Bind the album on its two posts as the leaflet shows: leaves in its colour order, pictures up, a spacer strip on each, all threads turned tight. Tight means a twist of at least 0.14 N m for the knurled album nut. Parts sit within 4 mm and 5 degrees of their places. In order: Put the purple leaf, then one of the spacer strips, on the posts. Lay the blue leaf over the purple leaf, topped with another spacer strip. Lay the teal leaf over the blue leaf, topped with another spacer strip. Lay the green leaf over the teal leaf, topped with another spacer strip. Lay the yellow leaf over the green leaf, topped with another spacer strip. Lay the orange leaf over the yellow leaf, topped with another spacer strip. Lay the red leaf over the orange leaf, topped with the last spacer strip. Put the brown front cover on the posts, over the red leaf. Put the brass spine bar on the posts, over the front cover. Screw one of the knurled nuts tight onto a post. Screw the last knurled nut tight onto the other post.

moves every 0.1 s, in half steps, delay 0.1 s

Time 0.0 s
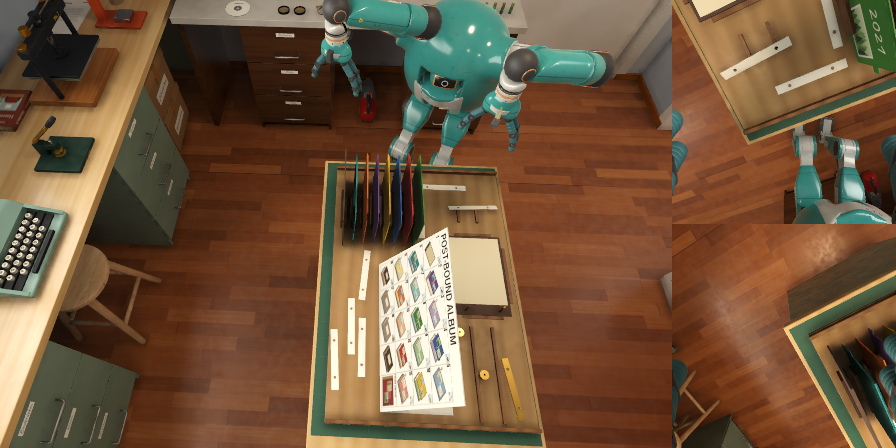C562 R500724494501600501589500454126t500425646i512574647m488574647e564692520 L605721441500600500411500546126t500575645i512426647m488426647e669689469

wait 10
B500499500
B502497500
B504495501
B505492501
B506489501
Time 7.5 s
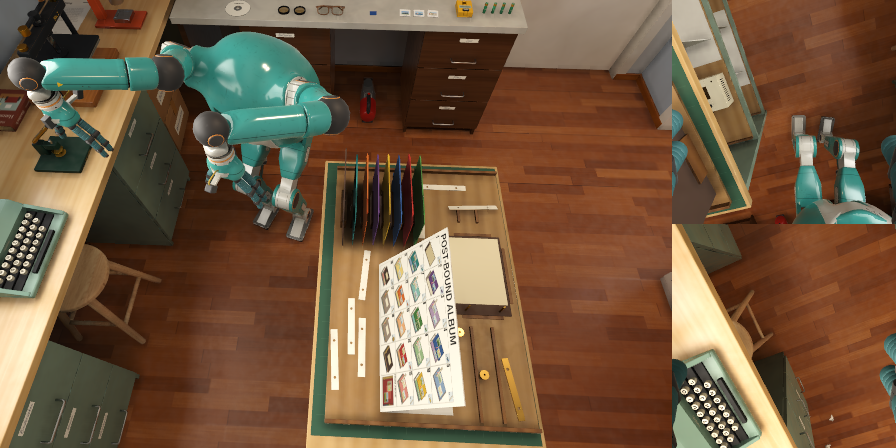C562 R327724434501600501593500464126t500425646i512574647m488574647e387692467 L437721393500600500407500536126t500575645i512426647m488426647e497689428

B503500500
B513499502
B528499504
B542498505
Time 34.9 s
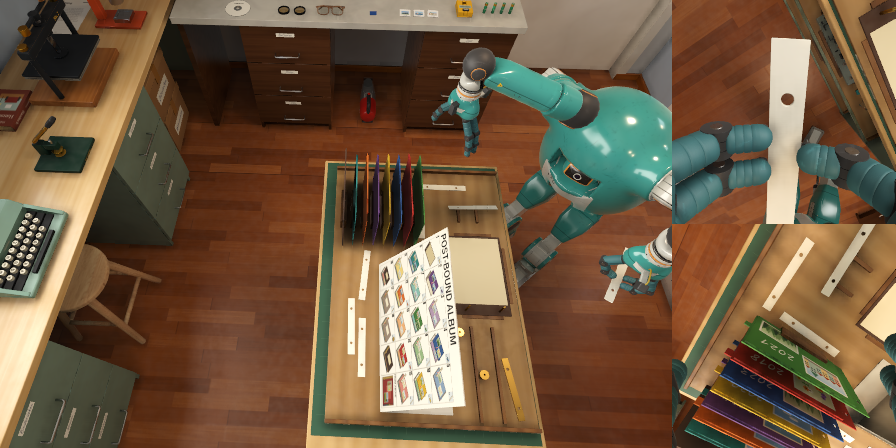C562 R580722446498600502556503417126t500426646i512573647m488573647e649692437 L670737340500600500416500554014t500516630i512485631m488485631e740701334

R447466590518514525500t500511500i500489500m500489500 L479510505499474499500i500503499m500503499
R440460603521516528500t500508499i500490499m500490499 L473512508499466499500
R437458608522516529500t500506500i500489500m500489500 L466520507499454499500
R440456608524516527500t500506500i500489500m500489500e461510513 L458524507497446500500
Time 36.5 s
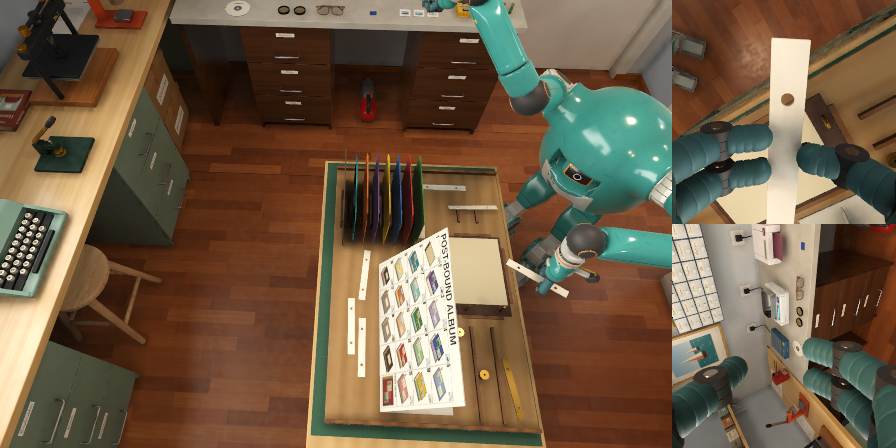C562 R567669533476545586499589454030t500470646i512517647m488517647e622695450 L634757346506600498452501412014t500516630i512485631m488485631e704698343

R552406565545524498500t500513500 L462520506499452501500
R554410545544524497500t500503499i500496499m500496499 L470516505499462499500
R559410522542526493500t500510495i500490496m500490496 L479512505499472499500
R565404503546528488500t500503499i500498499m500498499 L482510502499476501500
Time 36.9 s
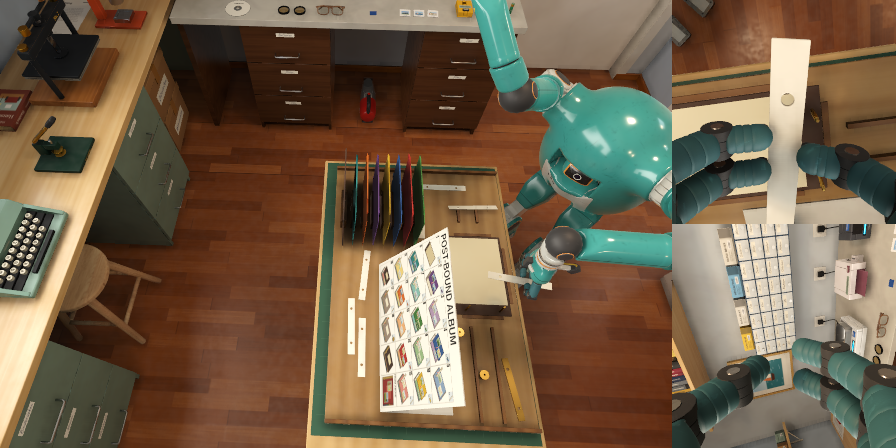C562 R579648546492515599496599485014t500482646i512512647m488512647e616698455 L627761348507600499483500401014t500516630i512485631m488485631e697700346

R570398492549532485500t500511497i500493498m500493498 L485508502499480501500
R575398487548534484500t500516494i500490496m500490496e477516516 L490506502500488500500
R572400485545534484500t500520490i500485493m500485493
R563408474542532484500t500495503i500507502m500507502
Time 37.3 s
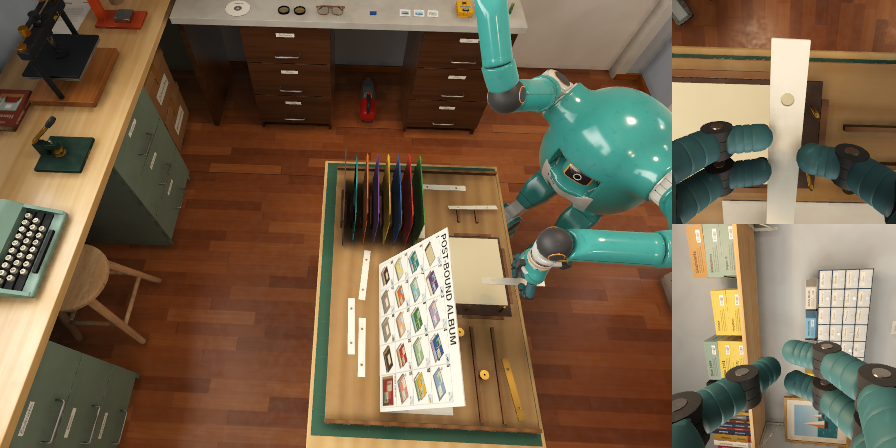C562 R595626544515481597508598518000t500495641i512504643m488504643e612701458 L624762348507600500495500400014t500516630i512485631m488485631e694700347

R552418458540534483500t500491505
R541426435540538480500
R535428415540542477500
R535428404540544474500
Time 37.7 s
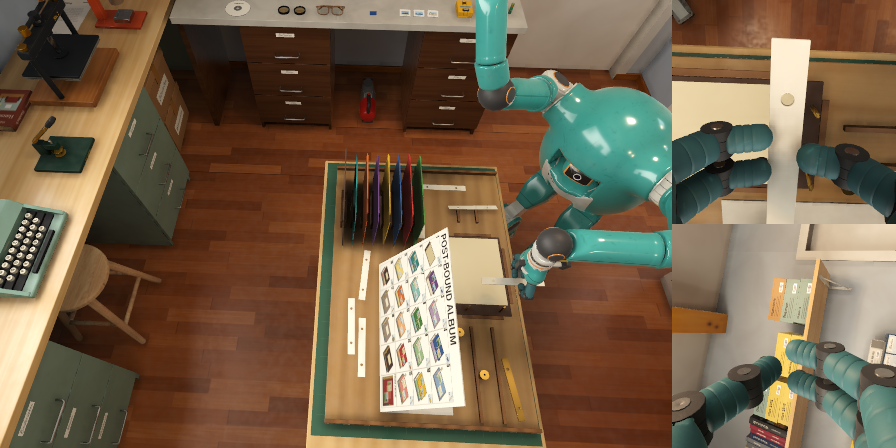C562 R607607533534450580529586541006t500488645i512511646m488511646e606705463 L624762348507600500495500400014t500516630i512485631m488485631e695700347

R536428402540544474500
R529438404539544476500
R515450407535542478500
R493468398532544478500
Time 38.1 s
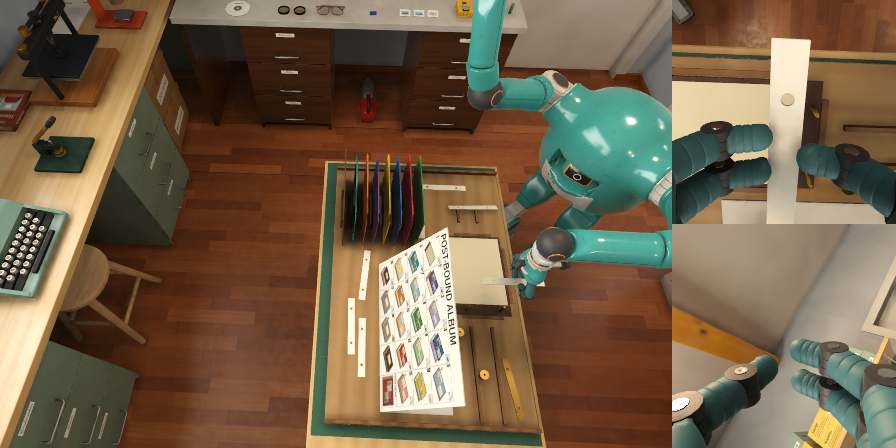C562 R614592511543425550558565549008t500487645i512512646m488512646e601709469 L624762348507600500495500400014t500516630i512485631m488485631e695700347

R479480388532550478500
R469486378530554476500 L500500500
R470488385528550479500
R480494427518532487500
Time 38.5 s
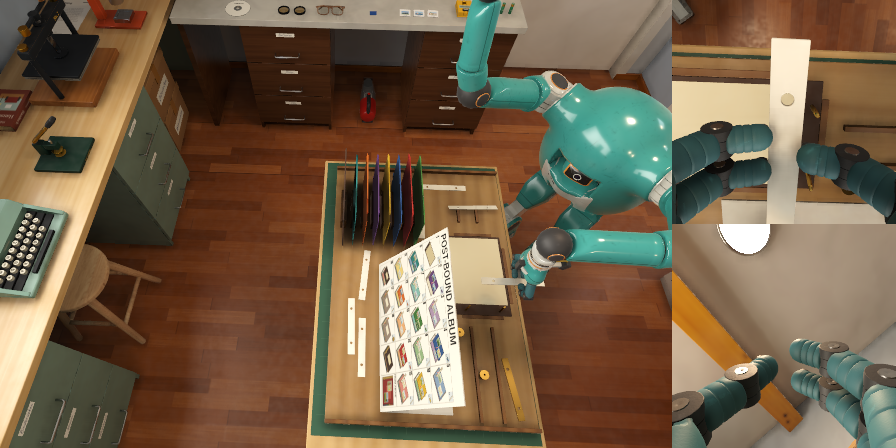C562 R609587486540410516583544534008t500487645i512512646m488512646e596714475 L624762348507600500495500400014t500516630i512485631m488485631e695700347

R493498475
hold
hold
Lt500497499i500504498m500503498
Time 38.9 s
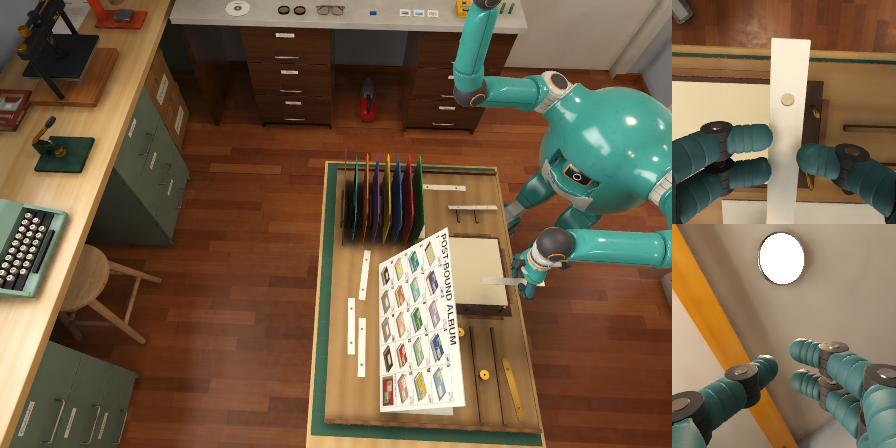C562 R607586479538408508588539528008t500487645i512512646m488512646e596714476 L624762348507600500495500400014t500516630i512485631m488485631e695700347

hold
R492498476507512496500
R478498430517532488500
R457506405522548482500
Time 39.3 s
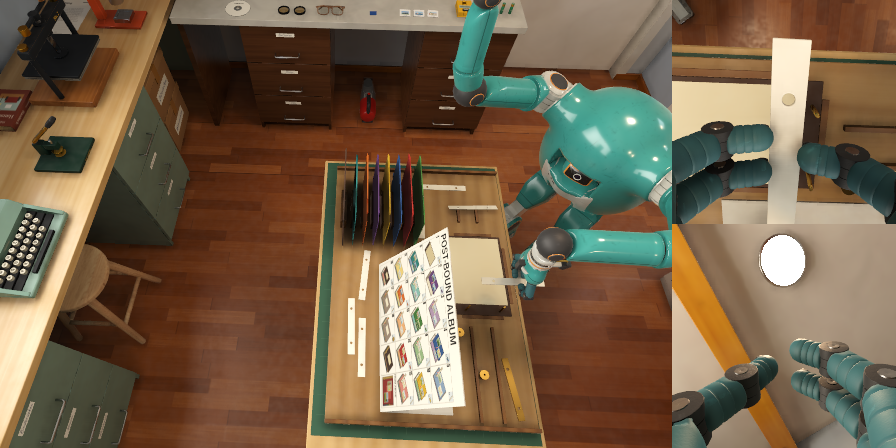C562 R606586476536407502590535524008t500487645i512512646m488512646e595715478 L624762348507600500495500400014t500517630i512486630m488486630e695700347

R439522405523554484500
R425536411524558486500
R416544411524560486500
R416546411522562488500
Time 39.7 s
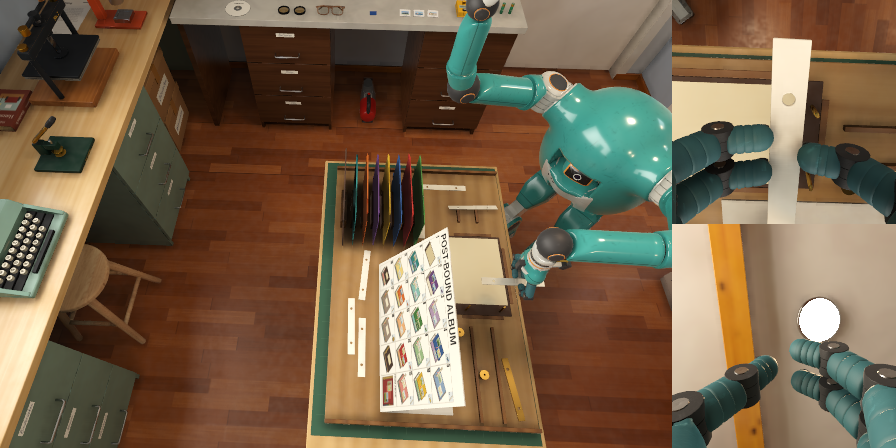C562 R592591454520405475597523490008t500487645i512512646m488512646e592719486 L624762348507600500495500400014t500517630i512486630m488486630e695700347

R415546413522562488500
R412552424522562491500
R409564445521564495500
R404574460523566499500
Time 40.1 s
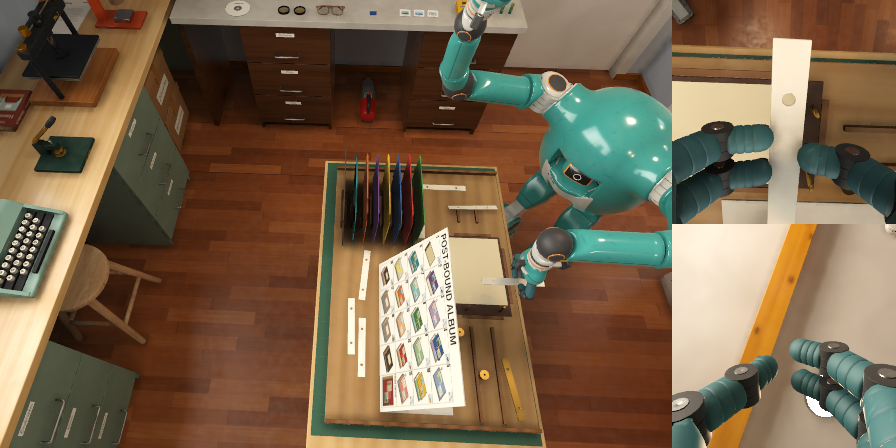C562 R573602436496410456584521450008t500487645i512512646m488512646e590722493 L624762348507600500495500400014t500517630i512486630m488486630e695700347

R401580468523568502500
R400582473523568505500
R400586475523570508500
R403592487524570512500
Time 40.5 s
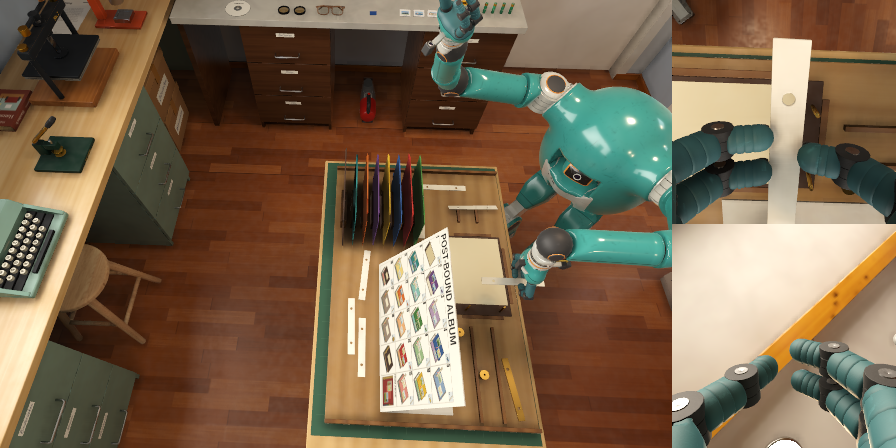C562 R551619429474417450550533420008t500487645i512512646m488512646e589727499 L624762348507600500495500400014t500517630i512486630m488486630e695700347

R409600500528572517500e495534531
R416604514532572524500e494542530
R420606521534572528500e495552523
R424612520535568530500e499558524
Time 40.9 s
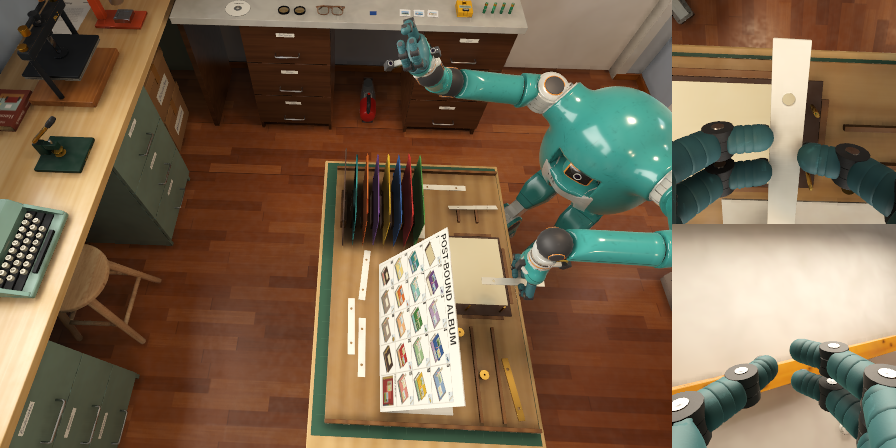C562 R532641430459423452497554416008t500487645i512512646m488512646e588737505 L624762348507600500495500400014t500517630i512486630m488486630e695700347

R436614522539560534500e503544541 Lt500496498i500503499m500502500
R446622523547552535500e506526561
R455626521551546536500
R463628523552542535500
